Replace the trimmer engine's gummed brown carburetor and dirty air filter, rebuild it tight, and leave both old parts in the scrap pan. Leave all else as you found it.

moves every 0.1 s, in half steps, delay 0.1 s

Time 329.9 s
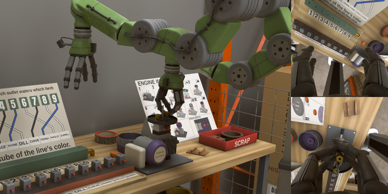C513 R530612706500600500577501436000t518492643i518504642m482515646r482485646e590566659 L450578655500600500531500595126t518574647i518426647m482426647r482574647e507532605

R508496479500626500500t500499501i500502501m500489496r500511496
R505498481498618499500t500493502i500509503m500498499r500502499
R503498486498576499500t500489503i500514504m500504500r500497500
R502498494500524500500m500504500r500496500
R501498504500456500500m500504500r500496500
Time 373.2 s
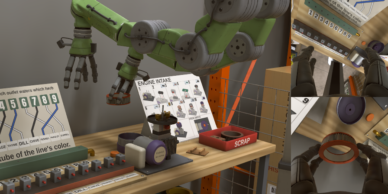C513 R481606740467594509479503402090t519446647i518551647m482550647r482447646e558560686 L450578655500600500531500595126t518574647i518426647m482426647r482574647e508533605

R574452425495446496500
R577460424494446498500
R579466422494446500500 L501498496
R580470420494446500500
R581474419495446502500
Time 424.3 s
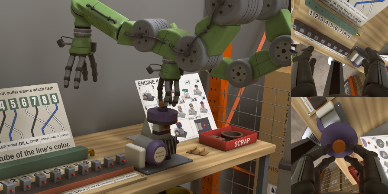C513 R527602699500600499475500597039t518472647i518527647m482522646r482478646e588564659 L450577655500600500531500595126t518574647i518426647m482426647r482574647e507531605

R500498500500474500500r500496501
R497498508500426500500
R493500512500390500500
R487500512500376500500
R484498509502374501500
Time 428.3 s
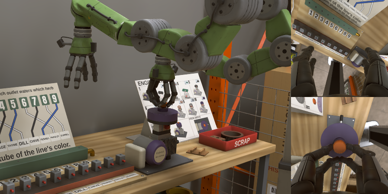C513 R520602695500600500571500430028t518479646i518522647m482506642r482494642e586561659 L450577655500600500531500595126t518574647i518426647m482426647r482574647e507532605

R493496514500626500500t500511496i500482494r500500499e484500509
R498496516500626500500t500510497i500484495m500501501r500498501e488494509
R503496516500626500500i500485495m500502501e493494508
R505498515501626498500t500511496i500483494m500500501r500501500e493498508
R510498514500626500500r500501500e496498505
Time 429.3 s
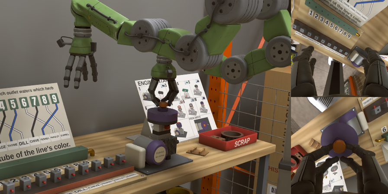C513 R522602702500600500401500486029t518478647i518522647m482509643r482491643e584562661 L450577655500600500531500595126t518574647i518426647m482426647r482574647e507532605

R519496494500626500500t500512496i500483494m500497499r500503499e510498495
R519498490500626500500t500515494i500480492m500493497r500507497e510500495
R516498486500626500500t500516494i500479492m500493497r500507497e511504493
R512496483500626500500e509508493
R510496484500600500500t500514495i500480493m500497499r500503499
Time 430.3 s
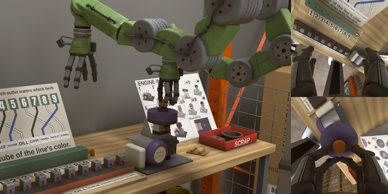C513 R527602699501600500475500597028t518478647i518521647m482507642r482493642e588564658 L450577655500600500531500595126t518574647i518426647m482426647r482574647e507532605

Rt500512496i500484495
R501496496t500506498i500492498m500499500r500501500
Rt500501500i500499500m500499500
Rt500499500i500501500m500501500r500499500
Rt500498500i500501500m500502500r500498500
Rt500498499i500501499m500503500r500497499
Rt500498500i500502499m500503500r500497500
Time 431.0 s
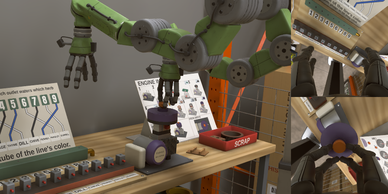C513 R527602699500600500475500597032t518476647i518524647m482508642r482492642e589564658 L450577655500600500531500595126t518574647i518426647m482426647r482574647e507532605

Rt500496499i500505499m500512502r500488502
Rt500498500m500514504r500486504
Ri500502500m500513504r500487504
Ri500499500m500508502r500492502
R499498502500474500500i500499500m500505501r500495501
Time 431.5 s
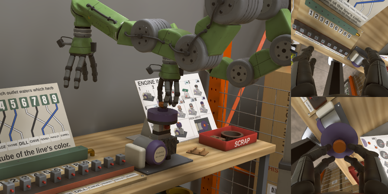C513 R527602699500600500475500597040t518473647i518528646m482523646r482477646e589564658 L450577655500600500531500595126t518574647i518426647m482426647r482574647e507532605

R497498509500426500500
R493498512500390500500
R489500513500376500500
R486498510500374500500
R483498505502374501500
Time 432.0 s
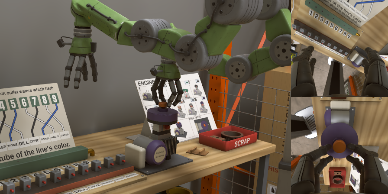C513 R526602701500600499421501561039t518473647i518527646m482526646r482474646e587560660 L450577655500600500531500595126t518574647i518426647m482426647r482574647e507532605

R483498500502374501500
R482498496500374500500
R484498492500376500500e488490504
R485498488499376502500e490502503 Le497498501
R488498485499374502500e494504500
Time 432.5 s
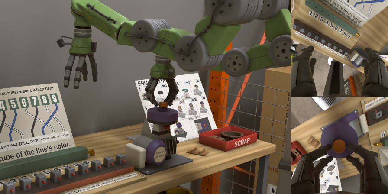C513 R521602702501600500410501456039t518473647i518527646m482526647r482474646e584555661 L450577655500600500531500595126t518574647i518426647m482426647r482574647e507532605

R491498484500374500500e494500498
R494498481500374500500e499500496
R499498478500374500500e502504494
R504498478500374500500
R508500479500374500500
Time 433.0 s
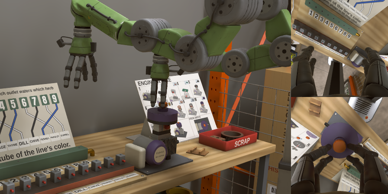C513 R519602698500600500500500400039t518473647i518527646m482526647r482474646e584556660 L450577655500600500531500595126t518574647i518426647m482426647r482574647e507531605

R511498483500374500500
R514498484499374502500
R517498487499374502500
R520500490500376500500
R519500494500376500500
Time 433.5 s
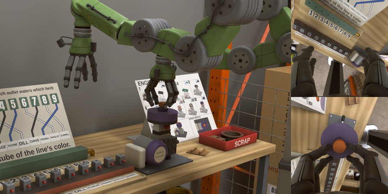C513 R522602694499600500594501467039t518473647i518527646m482526647r482474646e589553657 L450577655500600500531500595126t518574647i518426647m482426647r482574647e507532605

R520500499500374500500
R519498505500374500500
R519498507500374500500
R516498510500374500500t500505500i500495500m500495500r500504500
R512500513500374500500
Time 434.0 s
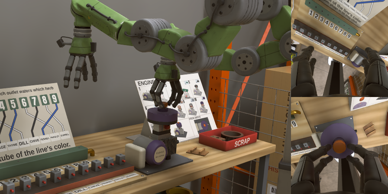C513 R526602695500600499572501570039t518473647i518527646m482526647r482474646e592553656 L450577655500600500531500595126t518574647i518426647m482426647r482574647e507532605

R510500512500400500500t500505500i500495500m500495500r500504500
R505498504500448500500i500495500m500496500r500504500
R501498496502512501500t500503499i500496499m500497499
R496498488502572501500t500508497i500489496m500490497r500510497
R491498484500610500500t500514495i500482493m500484494r500516494
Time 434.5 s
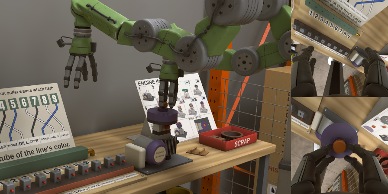C513 R527602697500600500535500594030t518477647i518523647m482519646r482480646e592555656 L450577655500600500531500595126t518574647i518426647m482426647r482574647e507532605

R489498483500626500500
R486496486500626500500t501514495i500481493m500490496r500510496
R484496492500626500500m500496498r500504498
R482496496500626500500r500503499
R482496498502626501500t500513495e480510510
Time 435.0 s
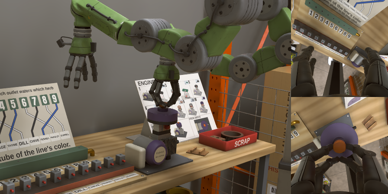C513 R524602694500600500597500523028t519479646i518522646m482506641r482493641e589560657 L450577655500600500531500595126t518574647i518426647m482426647r482574647e507532605

R482496502502626501500e481498510
R485496507500626500500e481498510 Le497496501
R488496510500626500500
R491496514500626500500e481502512
R495496515502626501500e486492510 Le497504503
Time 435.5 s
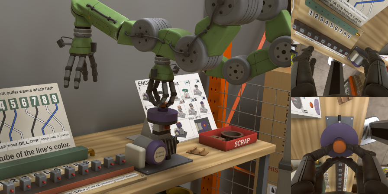C513 R519602696500600500554500416028t518479646i518522646m482506641r482493641e584562660 L450578655500600500531500595126t518574647i518426647m482426647r482574647e508531605

R498496516502626501500e489492507
R503496516502626501500e491498507
R507496515500626500500e493500508
R510496514500626500500e495498507
R512496513500626500500e499496504
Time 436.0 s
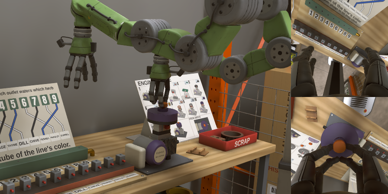C513 R519602700500600500459500409028t518478646i518522646m482506641r482493641e583562661 L450577655500600500531500595126t518574647i518426647m482426647r482574647e507532605

R516496508500626500500e502496501
R519496505500626500500e504498499
R519498500500626500500e508500496
R520498497500626500500e508500496
R520496492500626500500e510500495
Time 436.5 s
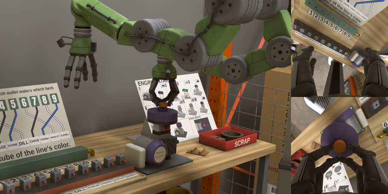C513 R523603702500600500400500497028t518478646i518522646m482506641r482493641e585562661 L450577655500600500531500595126t518574647i518426647m482426647r482574647e507532605

R519496490500626500500e511500493
R516496486500626500500e509504493
R512496483500628500500
R508496484500600500500
R503496491500552500500
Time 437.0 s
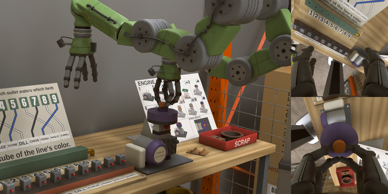C513 R527603700500600500463500593028t518478646i518522646m482506641r482493641e588564659 L450577655500600500531500595126t518574647i518426647m482426647r482574647e507532605

hold
Rt500512496i501484495m500500501r500499500
Rt500513496i501483494m500498500r500502500
Rt500507498i501491498m500499500r500501500
Rt500500499i500499500m500500499r500501500
Rt500499500i500501500r500499500
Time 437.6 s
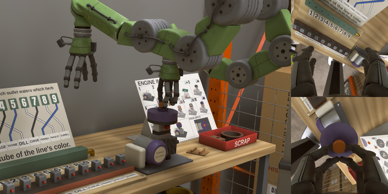C513 R527602699500600500475500597030t518477647i518522647m482507642r482492642e588565659 L450577655500600500531500595126t518574647i518426647m482426647r482574647e507532605

Rt500499500i500501500m500502500r500498500
Rt500499500i500502500m500502500r500497500
Rt500498500i500502500m500503501r500497500
Rt500496500i500504500m500512503r500489503
Ri500503500m500515504r500487504
Rt500499500i500501500m500514504r500487504
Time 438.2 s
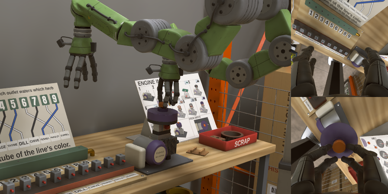C513 R527602699500600500475500597038t518473647i518526647m482514643r482485643e588565659 L450577655500600500531500595126t518574647i518426647m482426647r482574647e507532605

Rt500501500m500509502r500492502
R498500499500474500500m500505501r500495501
R492500504500428500500
R486498503500390500500r500498500
R485498501500376500500m500501500
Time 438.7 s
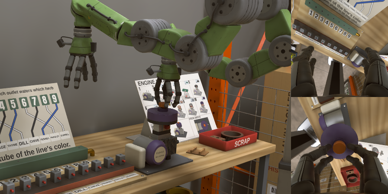C513 R526602700501600500445500584038t518473647i518527647m482526646r482474646e588564659 L450577655500600500531500595126t518574647i518426647m482426647r482574647e507532605

R486498497500374500500
R490498492500374500500e498472499 Le497502501
R495498490500374500500t500501500i500499500m500499500r500501500
R498498487499374502500t500505499i500493499m500494499r500506499e503488497
R502500488500374500500t500502500i500498500m500498500r500502500e501504498
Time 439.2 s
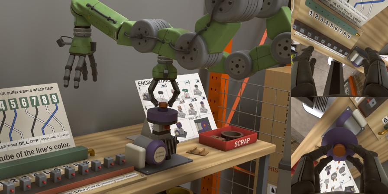C513 R523602699501600500401501487037t518473647i518526647m482526646r482474646e587557659 L450577655500600500531500595126t518574647i518426647m482426647r482574647e507532606

R501498492500374500500t500502500i500497500m500498500r500502500e498504499
R501498498500374500500t500506498i500492497m500492498r500508498e497502501
R500498500500376500500t500502500i500497500m500498500r500502500
R503498499500376500500t500506499i500492498m500492498r500508498e497496501
R503498497500374500500t500498501i500504501m500504501r500496501e497500501
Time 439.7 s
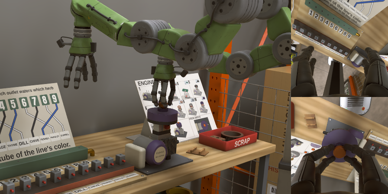C513 R523602698500600500467500406024t518479646i518519645m482520645r482480645e587557659 L450577655500600500531500595126t518574647i518426647m482426647r482574647e507532606

R503500497500374500500i500505501m500504501e497504501
R501498498500374500500e497500501
R501498498500374500500i500503501r500498501e497498501
R501498498500374500500e497500501
R503500497500374500500e497502501
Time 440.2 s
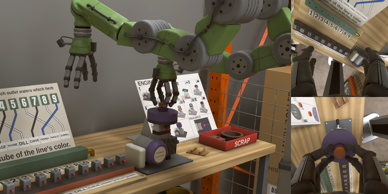C513 R523602698500600500578500437030t518478646i518523647m482523646r482477647e587557659 L450577655500600500531500595126t518574647i518426647m482426647r482574647e507532606

R503498497500374500500e499502502
R501498498499374502500e497500501
R501498498499374502500e497500501
R503500499500374500500e497500501
R503498499502374501500e497500501
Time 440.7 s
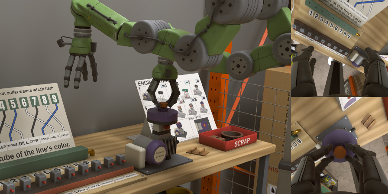C513 R523602698500600499595501532030t518478646i518523647m482523646r482477647e587557659 L450577655500600500531500595126t518574647i518426647m482426647r482574647e507533606

R501498498500374500500e497500501
R501498496500374500500
R501498498500402500500t500504500i500495500m500496500r500505500
R503498499500448500500e497500501 Le497498501
Rt500504500i500495500m500496500r500505500
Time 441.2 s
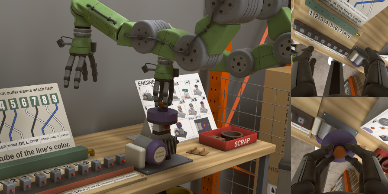C513 R523602698500600500524500597024t518481646i518520647m482521646r482480647e587556659 L450577655500600500531500595126t518574647i518426647m482426647r482574647e507532606

Rt500504500i500495500m500496500r500505500
R501498498t500504500i500495500m500496500r500505500
Rt500504500i500495500m500496500r500505500
Rt500504500i500495500m500496500r500501500
Rt501500500i500499499m500500501r500501499
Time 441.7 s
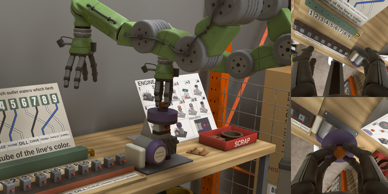C513 R523602698500600500523500597013t519485647i518514647m482516647r482485647e587556659 L450577655500600500531500595126t518574647i518426647m482426647r482574647e507532606

Rt500504498i500493497m500494498r500508497
Rt500507497i500488495m500488495r500514495
R503500499500526500500t499506498i500490496m500490496r500511496
R501498498500574500500t500506498i500489496m500490496r500512496
R501498498502610501500m500490496r500512495
R501498498502624501500t500507497i500489495
R501498498500624500500t500507497i500487495m500488495r500514494
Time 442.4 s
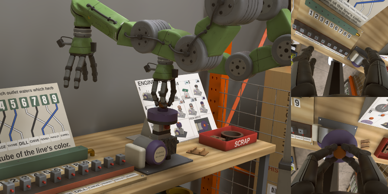C513 R523602698500600500570500571008t519488646i518512646m482514646r482487646e587560659 L450577655500600500531500595126t518574647i518426647m482426647r482574647e507532606

R501498498500626500500t499508496i500485493m500486494r500515493e495510502
R501498496500626500500
R501496496502626501500i500486494e497502501
R501496498500626500500e497498503
R501496496500624500500e497496501
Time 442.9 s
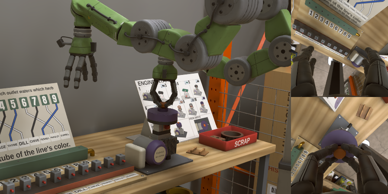C513 R523603698500600500598500479007t519489645i518511646m482513645r482488646e586563659 L450577655500600500531500595126t518574647i518426647m482426647r482574647e507532605

R501496496500626500500e497500501
R501496498500626500500e497498501
R501496498500626500500e495498502
R501496498501624498500e494498504
R501496498501598498500e494498504
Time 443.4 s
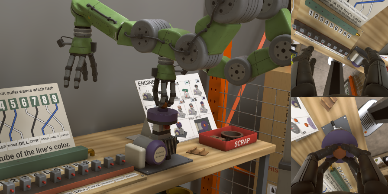C513 R523603698500600500525500403007t519489645i518511646m482513645r482488646e587562659 L450577655500600500531500595126t518574647i518426647m482426647r482574647e507532605

R501496498500552500500
hold
hold
hold
R501496498500548500500e497498503
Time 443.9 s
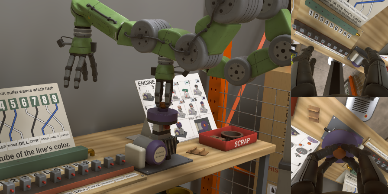C513 R523603698500600500480500402007t519489645i518511646m482513645r482488646e586562659 L450577655500600500531500595126t518574647i518426647m482426647r482574647e507532605

R501496498500590500500e497494503
R501496498500574500500
R501496498502530501500
R501496498502506501500
hold
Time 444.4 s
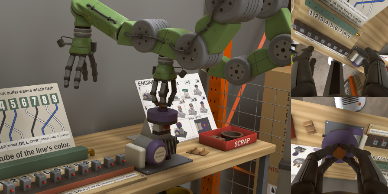C513 R523603698500600500441500419007t519488645i518511646m482513645r482488645e586562659 L450577655500600500531500595126t518574647i518426647m482426647r482574647e507532605

hold
R501496498500548500500e495494502 Le497502501
R501496498500590500500
R501496498500574500500
R501496498500532500500
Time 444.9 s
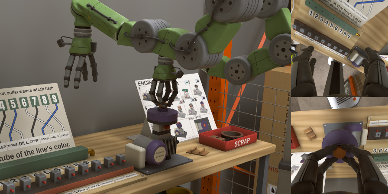C513 R523603698500600500419500441007t519488645i518511646m482513645r482488645e586562659 L450577655500600500531500595126t518574647i518426647m482426647r482574647e507532605

hold
hold
R501496498500548500500
R501496498500590500500
R501496498500574500500
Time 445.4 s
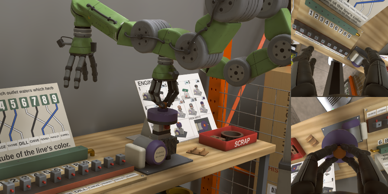C513 R523603698500600500404500471007t519488645i518510645m482513645r482489645e585565660 L450577655500600500531500595126t518574647i518426647m482426647r482574647e507532605

R501496498500532500500
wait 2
Rt500507497i500490495m500490496r500510496
Rt500502499i500497499m500497499r500503499
Rt500499500i500501500m500501500r500499500
Rt500499500i500501500m500501500r500499500
Rt500499500i500502500m500502500r500498500
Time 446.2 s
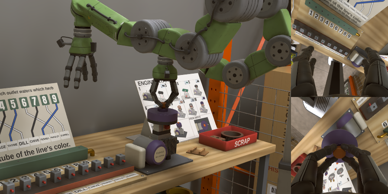C513 R523602698500600500400500493011t519485646i518512646m482515646r482487646e585565660 L450577655500600500531500595126t518574647i518426647m482426647r482574647e507532605

Rt500498500i500502500m500502500r500498500
Rt500494500i500508500m500506500r500493500
Rt500488500i500515500m500510500r500486500
Rt500491500i500516500r500486500
Rt500495501i500509501m500506501r500492501
Ri500502501r500498501
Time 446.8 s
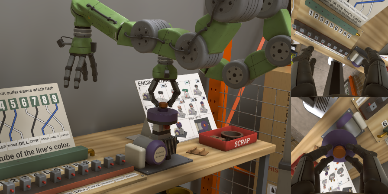C513 R523602698500600500400500494038t519474646i518527646m482525646r482473646e585565660 L450577655500600500531500595126t518574647i518426647m482426647r482574647e507532605

hold
hold
Rr500501500
hold
hold
hold
R501500498
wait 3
R503480499
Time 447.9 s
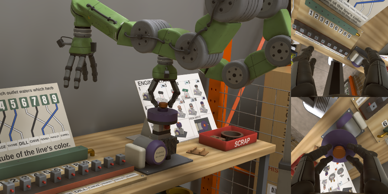C513 R523603698500600500400500494037t519474647i518526647m482526647r482474647e585565660 L450577655500600500531500595126t518574647i518426647m482426647r482574647e507532605

R508462503500496500500t500498500i500502500m500502500r500498500
R520452520500476500500t500492500i500508500m500508500r500492500
R535458538500452500500t500487500i500513500m500513500r500487500
R550470556500430500500t500484500i500517500m500517500r500483500
R559482566500418500500t500483500i500518500m500518500r500482500
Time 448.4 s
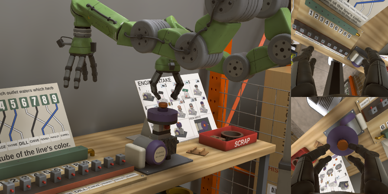C513 R526594702500600500403500478050t519466647i518533647m482532647r482467647e586558661 L450577655500600500531500595126t518574647i518426647m482426647r482574647e507532605

R563488572501414498500t500486500i500515500m500515500r500485500
R561490571503416499500e507486517
R551492559502424501500e502498518
R538492541502438501500e498504516 Le497498501
R520494520503464499500e498500510
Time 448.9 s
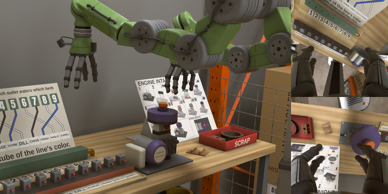C513 R541592720500600500441499419089t519448647i518552647m482552647r482448647e589553664 L450578655500600500531500595126t518574647i518426647m482426647r482574647e507533605

R509498505503486499500e497500503
Re497500501
hold
hold
hold
